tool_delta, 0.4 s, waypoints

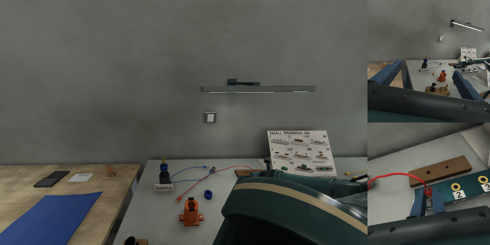R 409 528 583, 3 64 77, 100 1 -4, 15. L -344 193 44, 39 7 92, 92 3 -39, 110. Base. Head -51 18. Camera 592, 0 32 95, 100 0 0

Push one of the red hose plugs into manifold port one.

R501501499500501499515 L499500500 B500500500
